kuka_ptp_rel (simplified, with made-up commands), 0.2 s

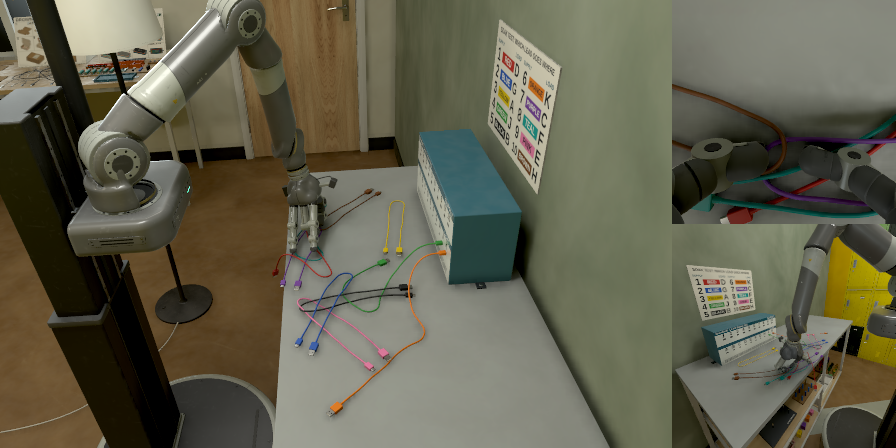R joints -32 50 13 116 115 -28 45, 460 289 12, 24 -10 -97, -32 -95 2, 21, tips 0 -23 158, 30 124 158, 0 21 160, -30 128 153. Torso joints 890. Base. Camera 510 -1015 893, 0 83 -55, 100 -4 -5

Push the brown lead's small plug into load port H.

PTP_REL {A1 0.00, A2 0.03, A3 0.01, A4 -0.02, A5 -0.04, A6 -0.01, A7 0.05}
GRIP(21.2)
